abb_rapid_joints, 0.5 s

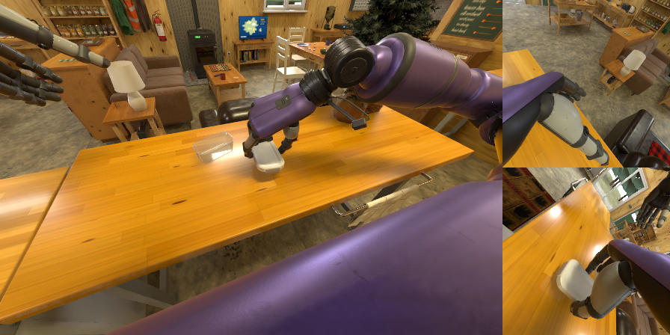R joints 95 66 -74 136 93 -60 -17, 583 -242 74, 31 -4 -95, 13 99 0, 64, tips 26 18 218, 27 137 219, 12 79 110, -17 75 98, -39 73 89. L joints 112 46 -74 116 69 -100 148, 818 254 317, 53 -51 -68, -44 -85 30, 168, tips 26 19 216, 37 -182 218, 7 -183 219, -22 -184 213, -49 -181 180. Torso joints 394. Camera 164 -29 470, 65 -25 -72, -35 -94 1
T_ROB_R: MoveAbsJ [95.4,66.3,-74.3,135.8,93.2,-60.5,-17.0], vmax, fine, tool0;
T_ROB_R: g_MoveTo 63.6;
T_ROB_R: Set_thumb [26.1,18.4,217.9];
T_ROB_R: Set_index [26.7,137.1,219.3];
T_ROB_R: Set_middle [11.8,79.2,109.8];
T_ROB_R: Set_ring [-17.4,75.4,97.7];
T_ROB_R: Set_little [-38.6,73.0,89.0];
T_ROB_L: MoveAbsJ [112.2,46.1,-73.8,115.8,68.7,-99.7,148.0], vmax, fine, tool0;
T_ROB_L: g_MoveTo 168.0;
T_ROB_L: Set_thumb [26.4,18.7,216.1];
T_ROB_L: Set_index [36.8,-182.5,218.3];
T_ROB_L: Set_middle [7.0,-183.0,219.2];
T_ROB_L: Set_ring [-21.8,-183.9,212.8];
T_ROB_L: Set_little [-49.0,-180.8,180.0];
Set_torso [394.3];

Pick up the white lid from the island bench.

T_ROB_R: MoveAbsJ [105.1,55.9,-73.9,136.2,81.2,-72.7,15.6], vmax, fine, tool0;
T_ROB_R: g_MoveTo 48.5;
T_ROB_R: Set_thumb [26.3,28.8,217.7];
T_ROB_R: Set_index [27.5,126.5,218.3];
T_ROB_R: Set_middle [11.8,79.3,109.8];
T_ROB_R: Set_ring [-17.6,75.9,97.1];
T_ROB_R: Set_little [-37.3,72.2,89.7];
T_ROB_L: MoveAbsJ [112.1,46.2,-73.8,115.9,68.7,-99.6,148.0], vmax, fine, tool0;
Set_torso [395.1];
